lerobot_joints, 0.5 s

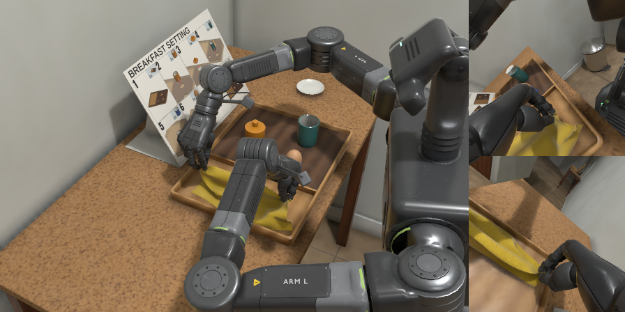R joints 96 51 -93 90 115 -58 -44, 526 -188 878, 0 1 -100, 26 97 1, 0, tips 15 37 125, 24 49 125, 6 50 125, -10 43 56, -22 42 51. L joints 84 10 -80 107 92 -65 -20, 302 -128 878, -1 0 -100, 39 92 0, 0, tips 15 -40 125, 25 -53 126, 6 -54 126, -10 -43 56, -22 -42 51. Torso joints 218. Base. Camera 227 711 1732, 17 -73 -66, -97 -23 0
{"right_j1.pos": 96.3, "right_j2.pos": 51.3, "right_j3.pos": -92.8, "right_j4.pos": 90.0, "right_j5.pos": 115.0, "right_j6.pos": -58.0, "right_j7.pos": -44.1, "right_grip.pos": 0, "right_thumb_x.pos": 15.2, "right_thumb_y.pos": 36.8, "right_thumb_z.pos": 125.1, "right_index_x.pos": 23.7, "right_index_y.pos": 48.7, "right_index_z.pos": 125.2, "right_middle_x.pos": 6.3, "right_middle_y.pos": 49.7, "right_middle_z.pos": 125.3, "right_ring_x.pos": -9.9, "right_ring_y.pos": 43.3, "right_ring_z.pos": 55.6, "right_little_x.pos": -21.9, "right_little_y.pos": 41.6, "right_little_z.pos": 50.6, "left_j1.pos": 83.5, "left_j2.pos": 10.4, "left_j3.pos": -80.3, "left_j4.pos": 107.3, "left_j5.pos": 91.9, "left_j6.pos": -65.3, "left_j7.pos": -20.0, "left_grip.pos": 0, "left_thumb_x.pos": 14.9, "left_thumb_y.pos": -40.1, "left_thumb_z.pos": 125.5, "left_index_x.pos": 24.8, "left_index_y.pos": -52.5, "left_index_z.pos": 126.2, "left_middle_x.pos": 6.3, "left_middle_y.pos": -53.8, "left_middle_z.pos": 126.2, "left_ring_x.pos": -10.3, "left_ring_y.pos": -43.2, "left_ring_z.pos": 55.9, "left_little_x.pos": -22.0, "left_little_y.pos": -41.7, "left_little_z.pos": 51.0, "t1.pos": 217.6, "forward.pos": 0.0, "left.pos": 0.0, "turn_left.pos": 0.0}

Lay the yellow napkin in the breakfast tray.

{"right_j1.pos": 92.3, "right_j2.pos": 56.0, "right_j3.pos": -94.7, "right_j4.pos": 89.8, "right_j5.pos": 116.5, "right_j6.pos": -55.4, "right_j7.pos": -51.8, "right_grip.pos": 0, "right_thumb_x.pos": 16.4, "right_thumb_y.pos": 51.4, "right_thumb_z.pos": 120.4, "right_index_x.pos": 21.8, "right_index_y.pos": 42.7, "right_index_z.pos": 122.9, "right_middle_x.pos": 5.6, "right_middle_y.pos": 43.5, "right_middle_z.pos": 122.0, "right_ring_x.pos": -10.1, "right_ring_y.pos": 43.5, "right_ring_z.pos": 55.5, "right_little_x.pos": -21.5, "right_little_y.pos": 41.7, "right_little_z.pos": 50.5, "left_j1.pos": 79.6, "left_j2.pos": 4.1, "left_j3.pos": -84.8, "left_j4.pos": 102.0, "left_j5.pos": 85.7, "left_j6.pos": -61.6, "left_j7.pos": -19.4, "left_grip.pos": 0, "left_thumb_x.pos": 16.6, "left_thumb_y.pos": -55.5, "left_thumb_z.pos": 120.4, "left_index_x.pos": 22.3, "left_index_y.pos": -44.9, "left_index_z.pos": 123.3, "left_middle_x.pos": 5.7, "left_middle_y.pos": -45.9, "left_middle_z.pos": 122.4, "left_ring_x.pos": -10.5, "left_ring_y.pos": -43.5, "left_ring_z.pos": 55.8, "left_little_x.pos": -21.3, "left_little_y.pos": -40.9, "left_little_z.pos": 51.3, "t1.pos": 216.7, "forward.pos": -0.1, "left.pos": 0.0, "turn_left.pos": 0.0}
